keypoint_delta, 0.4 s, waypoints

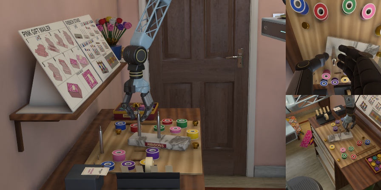R -45 538 1720, 0 100 1, 97 0 -24, 27, tips 0 -26 176, 30 24 178, 0 24 179, -30 24 178. Camera 680, -1 25 97, 100 4 0

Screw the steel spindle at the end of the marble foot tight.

R501500500511501498490501503t500506500i500493500m500494500r500495500
